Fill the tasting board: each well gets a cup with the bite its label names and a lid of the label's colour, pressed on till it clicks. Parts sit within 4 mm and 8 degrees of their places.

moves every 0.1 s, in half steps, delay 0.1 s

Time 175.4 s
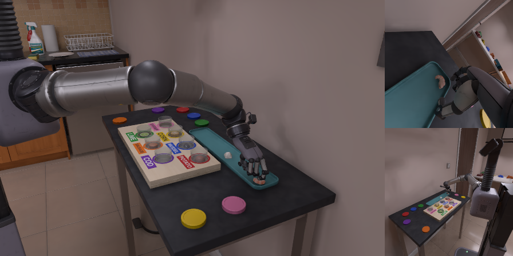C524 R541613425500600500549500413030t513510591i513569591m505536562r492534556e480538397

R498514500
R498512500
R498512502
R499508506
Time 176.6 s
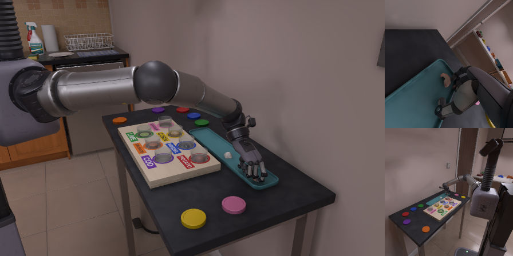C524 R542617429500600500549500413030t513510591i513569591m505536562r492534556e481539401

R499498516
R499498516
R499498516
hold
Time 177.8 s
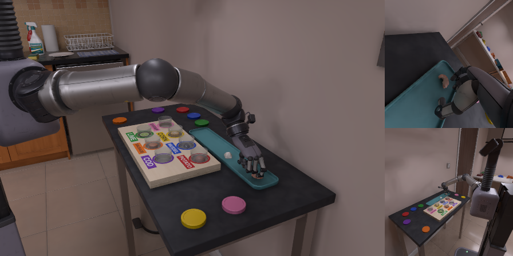C524 R542615432500600500549500413030t513510591i513569591m505536562r492534556e482539404

hold
R498486500t500501500i500499500
R498476500500496500500t500504500i500496500m500500499r500500499
R500472500500484500500t500501500i500499500m499500500r500499500
R504474497500472500500t500504500i500496500m500500499r500500499
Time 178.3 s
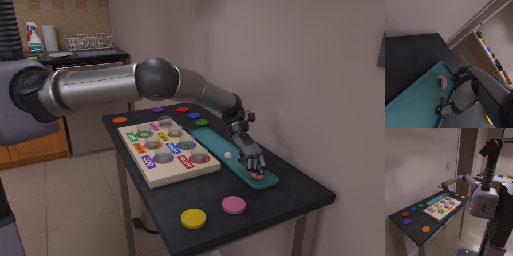C524 R542613432500600500550500413027t513512591i513567591m505537562r492534555e482538403

R507482495500462500500t500501500i500500501m500500501r500500501
R513488492500458498500t500500499
R515494491500456498500t500499500i500501500
R515496493500456500500
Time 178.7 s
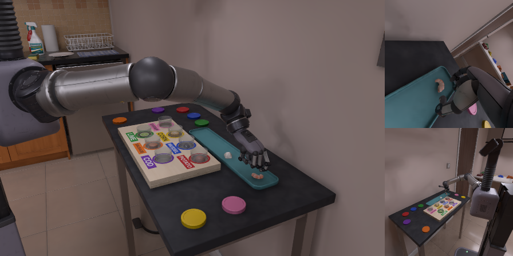C524 R544610431500600500566500425026t513513590i513566592m505536563r492534556e480537398

R513500494500462500500
R509504494500470500500
R506508497
R502510498500490500500
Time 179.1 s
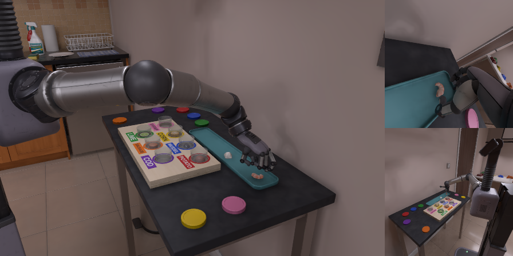C524 R546611430500600500579500439026t513512591i513567591m505537563r492534556e479537393

R500508500
hold
hold
hold
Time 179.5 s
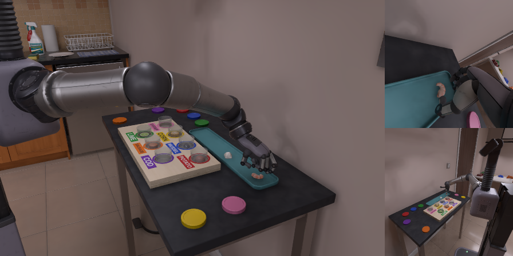C524 R546612430500600500581500442026t513512591i513567591m505537563r492534556e478538393

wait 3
R498500500
R498506500
R496510501500498500500
R496512501
R496512501
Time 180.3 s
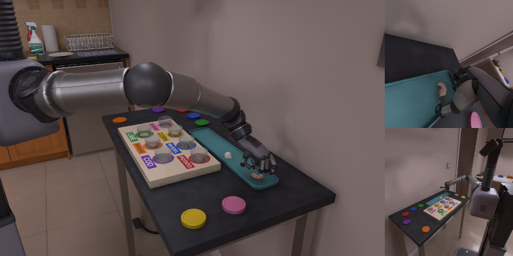C524 R546613430500600500581500442026t513512591i513567591m505537563r492534556e479538393

R496514501
R496514501
R498514500
R498514500
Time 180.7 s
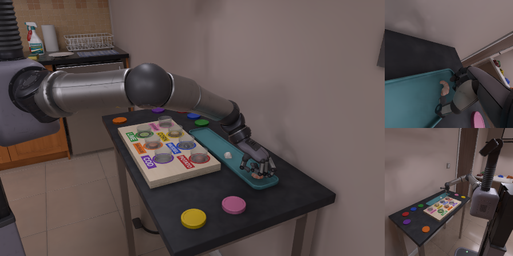C524 R546616430500600500582500442026t513512591i513567591m505537563r492534556e479539393

R498512500
R498510500
hold
hold
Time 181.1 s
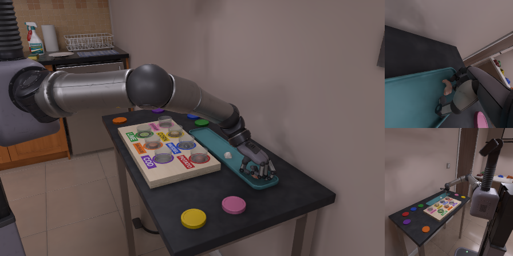C524 R546618430500600500582500442026t513512591i513566591m505537563r492534556e479540394

R498498500t501504500i501496501
Rt501505500
Ri501495500
Ri500495500
Ri500495500
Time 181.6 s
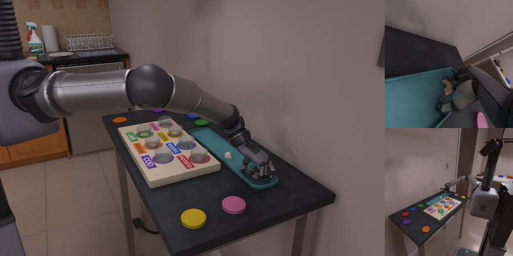C524 R546618430500600500582500442020t514517591i514563592m505537563r492534556e479540394

Rt500501500i500495500
Rt500502500i500495500
Rt500500499i500499499m500500499r500500499
Rt500501499i500499499m500500498r500500498
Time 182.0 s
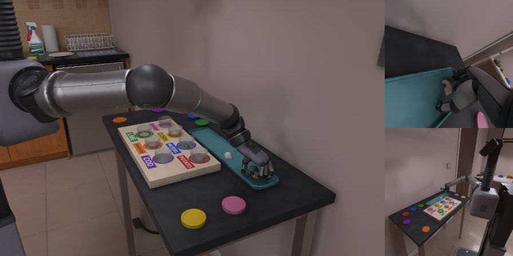C524 R546618430500600500582500442017t514518591i514558592m505536563r492534556e479540394

Rt500503499i500497499m500500497r500500497
Rm500500497
Rm500500497r500500498
Rr500501498
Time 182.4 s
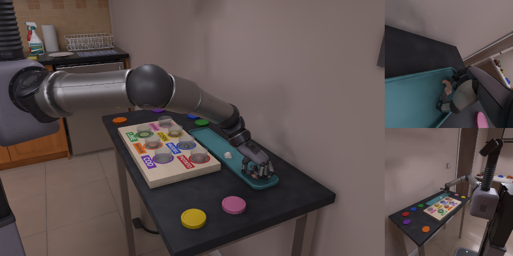C524 R546618430500600500582500442016t514518590i514558591m505537560r492534554e479540394

hold
Rm500500499
R498496500
R496476503500498500500
R493450507500494500500
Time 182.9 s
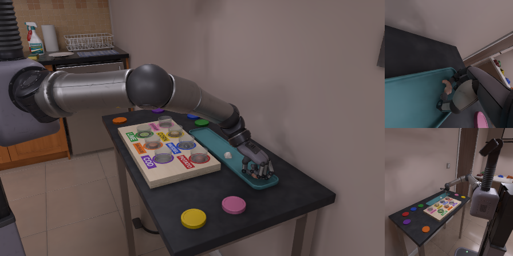C524 R546618430500600500582500442015t514519590i514558592m505537558r492535551e479540394

R476428527500490500500
R455416551500484500500
R431428580500480500500
R416450597500478500500
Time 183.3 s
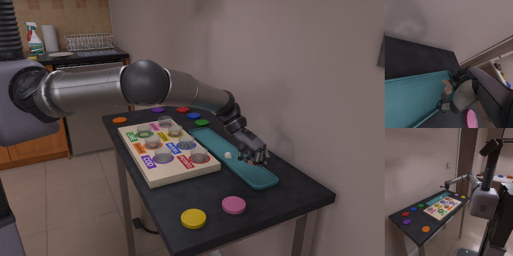C524 R542607435500600500585500447015t514519590i514558592m505537557r492535551e478537391

R408472609500476500500
R403486614500476500500
R401494614500476500500
R399498614500476500500e512478565
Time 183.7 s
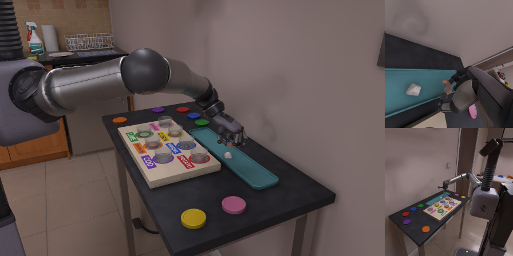C524 R528603452500600500591500459015t514519590i514558592m505537557r492535551e478532395

R399498616500476500500
R399500616500476500500
R401500616500476500500
R401500614500476500500
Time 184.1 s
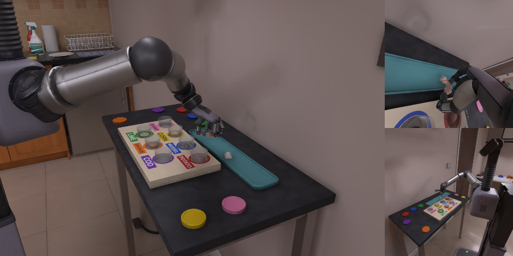C524 R512602470501600500596499471015t514519590i514558592m505537557r492535551e479528406

R399498614500476502500
R399498614500476502500
R399498614500476502500e486494602
R399500616500476500500e481500605
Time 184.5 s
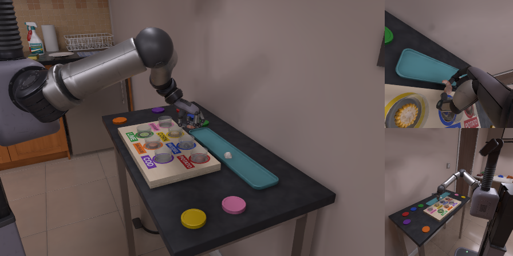C524 R497603488500600500599500484015t514519590i514558592m505537557r492535551e479525422

R399500616500476500500
R401500614500476500500
R411500602502478500500
R424502585502482500500
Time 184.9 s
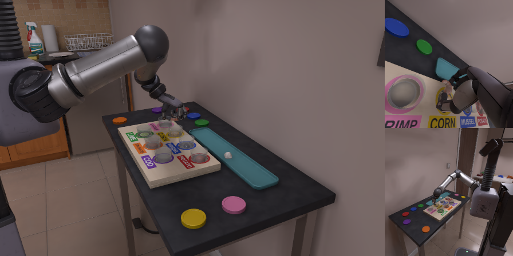C524 R482603506500600499600500497015t514519590i514558592m505537557r492535551e475525439

R447506557
R471510530
R488510512500496502500
hold
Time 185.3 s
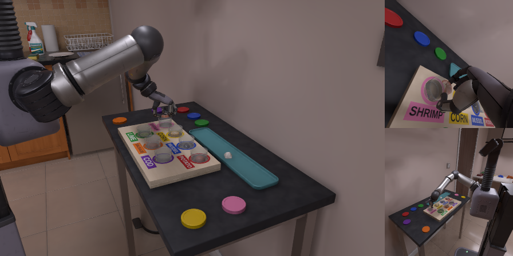C524 R474604515500600500600500503015t514519590i514558592m505537557r492535551e471526450

R498502500
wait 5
R498500500
hold
hold
R498500498
hold
Ri500499500
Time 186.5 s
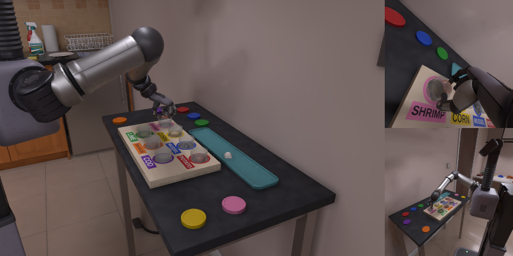C524 R474605515500600500600500504015t514519590i514558592m505537557r492535551e471526450

Rt500499500i500501500
Rt500498500i500502500
Rt500496500i500503500
Rt499496500i499503500
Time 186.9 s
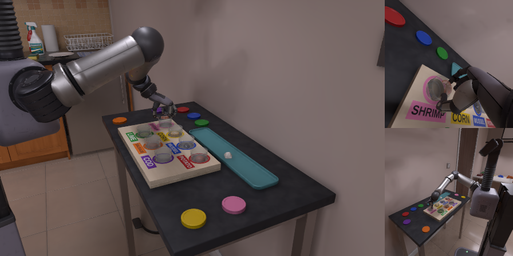C524 R474605515500600500600500504017t514518590i514559592m505537557r492535551e471526450

Rt500498500i500503500m500500501r500500501
Ri500502500m500500503r500499502
Rm500500504r500499503
hold
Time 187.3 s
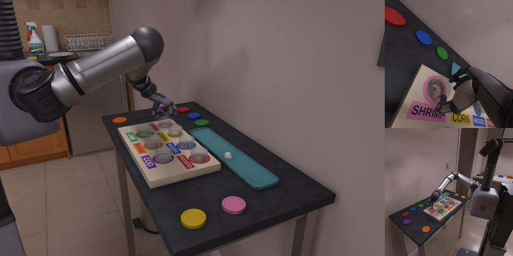C524 R474605515500600500600500504022t513515590i514563592m505536559r492534553e471526450

Rm500500502r500500502
hold
Rm500500501
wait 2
R498478500
R498456500
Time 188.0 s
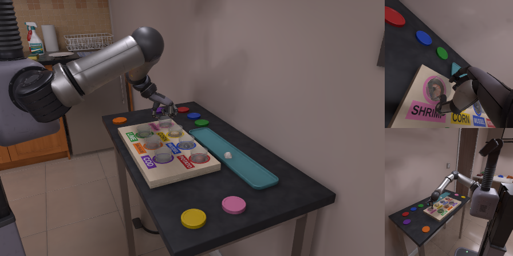C524 R474605515500600500600500504022t514515590i514563592m505536562r492534555e471526450

R498444500
R498448500
R498462500
hold
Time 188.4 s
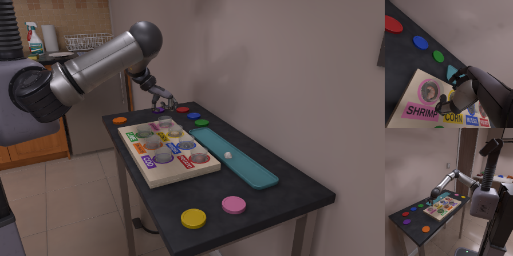C524 R474597515500600500600500504022t514515590i514563592m505536562r492534555e470523448

hold
hold
hold
B500501500
B502508496
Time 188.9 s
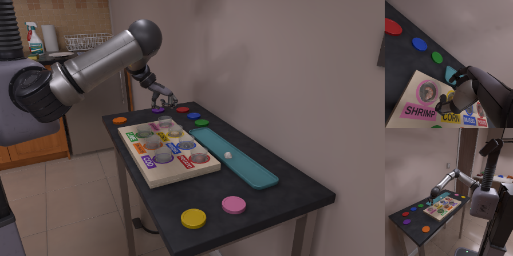C524 R474595515500600500600500504022t514515590i514563592m505536562r492534555e470522447

B504521490
R495500505500500498500 B508535483
B510547478
B512555474
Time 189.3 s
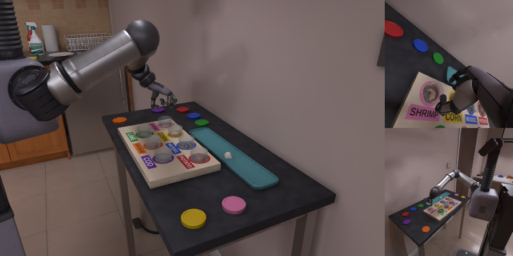C524 R472595519500600500600500501022t514515590i514563592m505536562r492534555e466522452

B513558473
B513556473
B511550476
B509540481
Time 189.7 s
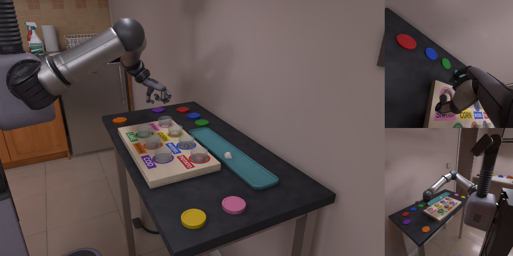C524 R466595534500600500600500493022t514515590i514563592m505536562r492534555e456522466

B506527487
R501498494 B503513493
hold
hold
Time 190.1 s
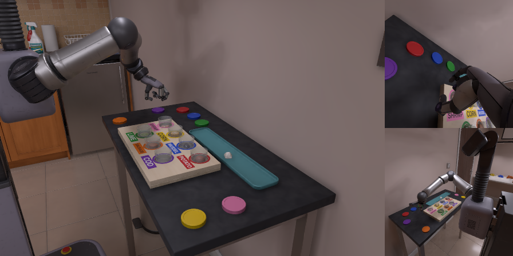C524 R464596542500600500599500489022t514515590i514563592m505536562r492534555e450522474

hold
hold
hold
hold
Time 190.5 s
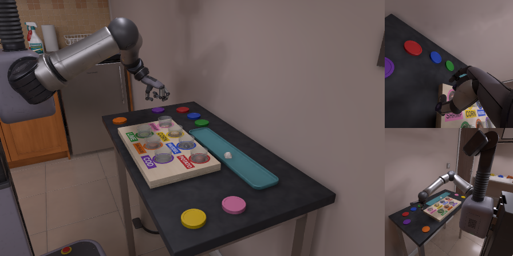C524 R464595540500600500599500489022t514515590i514563592m505536562r492534555e450522474

hold
R511498484500508500500
R526498465500516500500
R550498438500528500500
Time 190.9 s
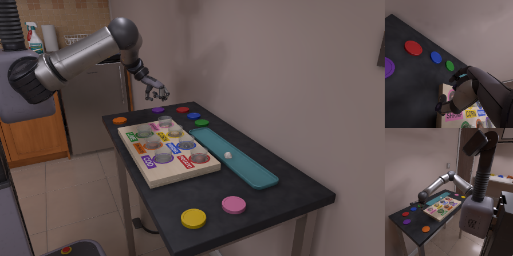C524 R464596540500600500599500488022t514515590i514563592m505536562r492534555e451522474

R568498416500536500500
R579498402500544500500
R582500395500546500500
R584498393500548500500
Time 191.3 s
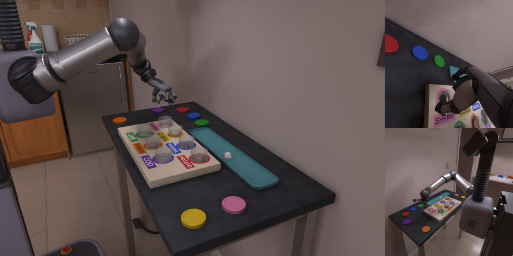C524 R474595529500600500596500471022t514515590i514563592m505536562r492534555e453522466

R584498393500548500500
R584498393498548500500
R584500393498548498500
R584500393498548498500
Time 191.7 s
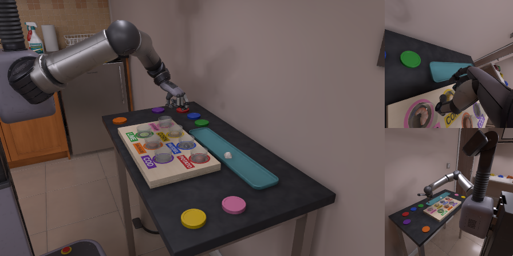C524 R488595512500600500585501447022t514515590i514563592m505536562r492534555e455523455

R584498393500548498500e507522450
R584498393500548500500
R584498393500546500500
R584500393500546500500
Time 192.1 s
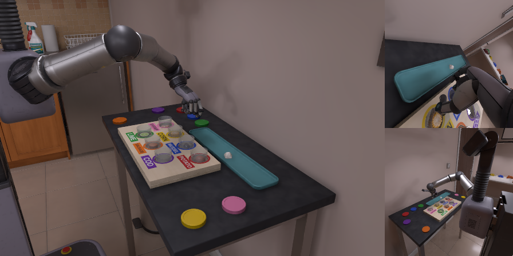C524 R501595495500600500568500427022t514515590i514563592m505536562r492534555e456526447

R582502393498546498500
R582506395498548498500
R580516396498548498500
R576538403500548500500
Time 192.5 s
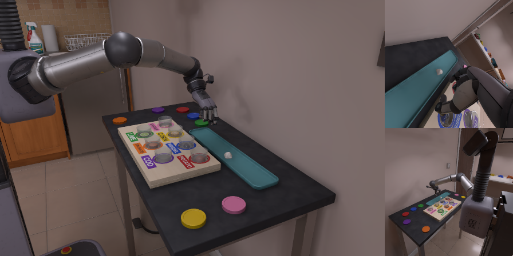C524 R515596478500600500547500412022t514515590i514563592m505536562r492534555e457529444

R568558414500546498500
R548572438500540498500
R530574462500532498500
R513558483500520498500
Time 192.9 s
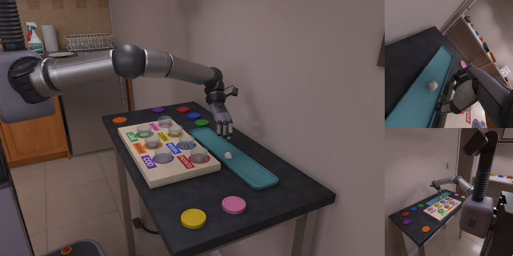C524 R527604464499600500523500403022t514515590i514563592m505536562r492534555e459538448

R503538493
hold
hold
R498500500
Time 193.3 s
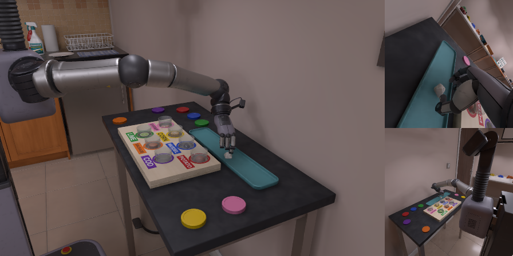C524 R528612461500600500515500401022t514515590i514563592m505536562r492534555e460544452

hold
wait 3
R498500500500502500500
R498506502
R500510502500504500500
